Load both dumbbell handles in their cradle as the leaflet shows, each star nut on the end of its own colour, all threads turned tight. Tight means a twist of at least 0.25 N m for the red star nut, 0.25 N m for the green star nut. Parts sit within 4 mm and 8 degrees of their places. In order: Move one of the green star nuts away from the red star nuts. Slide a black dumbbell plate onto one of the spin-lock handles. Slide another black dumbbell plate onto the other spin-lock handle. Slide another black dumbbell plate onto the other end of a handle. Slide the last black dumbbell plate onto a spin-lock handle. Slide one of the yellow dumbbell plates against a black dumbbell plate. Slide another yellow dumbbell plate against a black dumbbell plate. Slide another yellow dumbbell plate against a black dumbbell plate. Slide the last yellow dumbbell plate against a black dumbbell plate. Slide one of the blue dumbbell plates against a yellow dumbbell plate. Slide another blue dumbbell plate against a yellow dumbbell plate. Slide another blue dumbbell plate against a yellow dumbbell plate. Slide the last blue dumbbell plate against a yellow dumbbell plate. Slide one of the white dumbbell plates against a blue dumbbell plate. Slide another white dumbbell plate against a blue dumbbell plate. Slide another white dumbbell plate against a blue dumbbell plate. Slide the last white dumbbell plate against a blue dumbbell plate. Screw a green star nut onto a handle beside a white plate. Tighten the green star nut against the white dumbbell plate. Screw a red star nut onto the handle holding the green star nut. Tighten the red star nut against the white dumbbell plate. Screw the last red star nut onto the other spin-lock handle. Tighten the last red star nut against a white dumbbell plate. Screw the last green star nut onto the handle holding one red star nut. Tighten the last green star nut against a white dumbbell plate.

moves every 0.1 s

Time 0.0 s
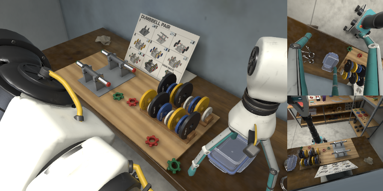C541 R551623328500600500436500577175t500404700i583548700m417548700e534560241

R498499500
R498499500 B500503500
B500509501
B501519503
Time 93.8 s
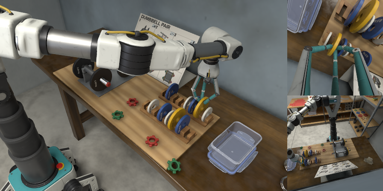C541 R561670438500600500429500570004t500484699i502504698m496504697e490578385

R498496500i470480481
R498491500t500527490i472480483
R498478500t500526490i471480482
R498462500
R497443501
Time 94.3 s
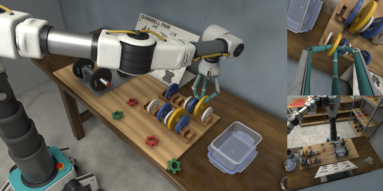C541 R561667438500600500429500570003t500485698i501504698m497504697e490577383

R493431503
R486424509
R476426516
R463437525e501475494
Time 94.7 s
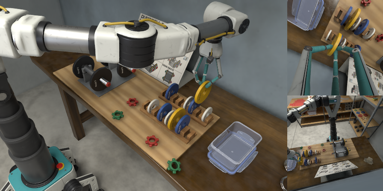C541 R558646440500600501429500570003t500485698i501504698m497504697e491568379

R452452533e500482496
R444469540e501489502
R439482543e501496505
R437491545m527483485e501500508
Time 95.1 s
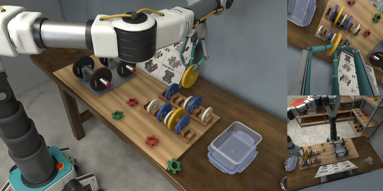C541 R543635451501600500429501570003t500485698i501504698m497504697e490563377

R436495546e502500514
R436496546e502500518
R435496546e502500522
R436496545e502501525
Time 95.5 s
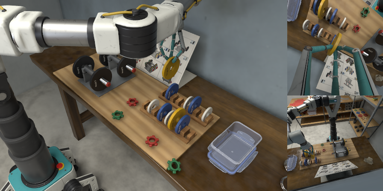C541 R523634465501600500429501570003t500485698i501504699m497504697e491563382

R436497545e501501527
R437502544e501503532
R438508544e499506533
R444523539e499513533
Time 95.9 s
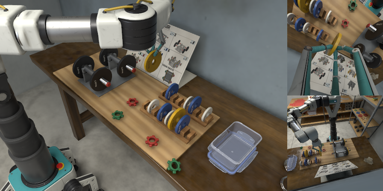C541 R504636479501600500429501570003t500485698i502504699m497504697e491563391

R452538534e498518530
R465553524e497526523
R477560515e497528516
R487556507e497525509
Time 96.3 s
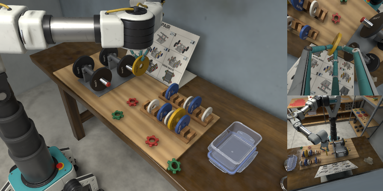C541 R491651489500600500429500570003t500485698i502504699m497504697e490570400

R493546502
R497528500
hold
hold
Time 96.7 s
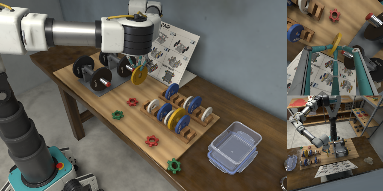C541 R490663489500600500429500570003t500485698i502504699m497504697e489575401

hold
hold
hold
R495497508
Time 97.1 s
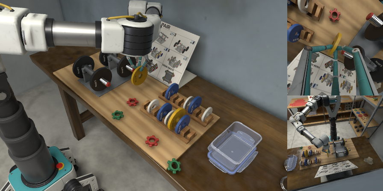C541 R490664489500600500429500570003t500485698i502504699m497504697e489575401

R492498515500501500500
R488499523500501501500
R486500526
R486499523
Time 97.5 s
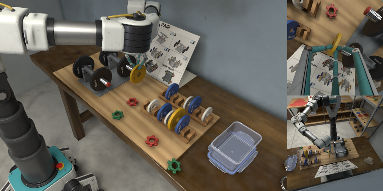C541 R488665495499600500429499571003t500485698i502504699m497504697e488576407

R486498519
R487496514
R488496512t500526490m526483485
R486496513t500525490i471481482m525484486
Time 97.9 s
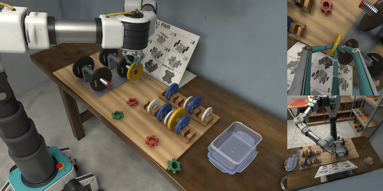C541 R484665500499600500430499571003t500485698i501504699m497504697e487577412

R484496515t500524491i473482483
R482496517m524484487
R482498516t500518494i479486489m518488491
R487498511t500506498i492495496m506496497
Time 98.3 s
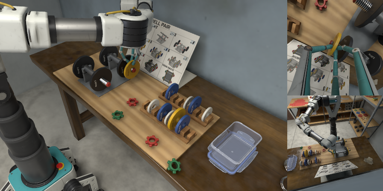C541 R479665505499600500430499571003t500484698i502504699m497504697e485577417

R493497505t500499500i501500500m499500500
R497489501i501501500m499501500
R498481500i500501500m500501500
R497476501t500501499m500501500
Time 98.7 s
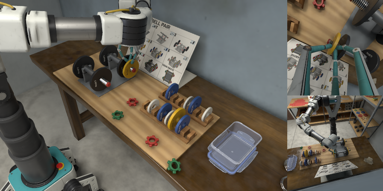C541 R478663506499600500430499571009t500481699i505505700m495505697e485576418

R496475502499499499500t500498499i502502499m498502500
R493481505t500490500i512506499m488506501
R491489508t500484501i520510500m483509502
R489496510t500482501i522511501m480510502
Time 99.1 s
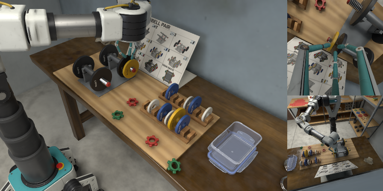C541 R476657508500600500429500570032t500471699i516510699m484510699e485573420

R489502510t500483501i519510501m482510501
R491512508i512507500m487507500
R494522505t500496500
R496529503t500501500
